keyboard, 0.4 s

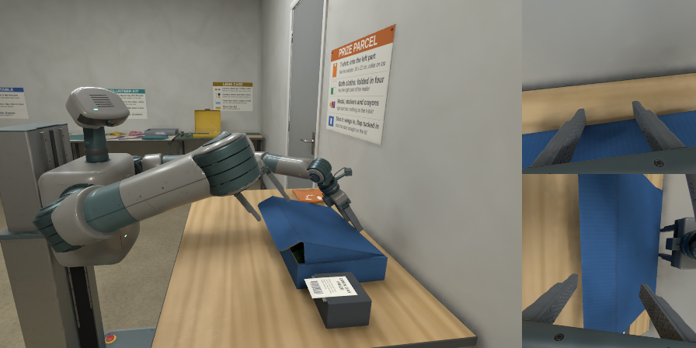R 40 350 882, 59 80 11, 81 -59 0, 105. L 355 458 1005, 57 81 10, 18 0 -98, 79. Base. Camera 1302, 0 26 97, 100 -1 0

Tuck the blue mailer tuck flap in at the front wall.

R> d9 f14 s17 k3 q4 z5
